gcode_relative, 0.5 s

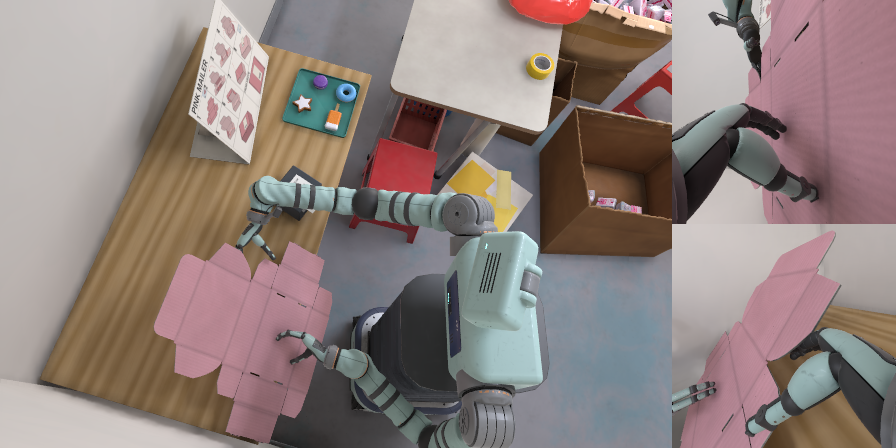R 584 -161 924, -39 77 -50, 88 47 4, 81, tips 13 -10 103, 18 87 105, 3 90 105. L 487 54 819, 86 22 -47, -46 73 -51, 72, tips 13 3 105, 18 -81 105, 3 -82 106. Base. Camera 473 256 2380, -7 -35 -93, -100 -3 8

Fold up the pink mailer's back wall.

T1 G91 G1 X-2.5 Y-0.3 Z-8.1 A-1.2 B-0.2 C0.7 S80.6
T1 M100 (index) 0.5 2.6 -0.8
T2 G91 G1 X4.5 Y-1.1 Z-2.1 A5.0 B18.8 C0.7 S55.4
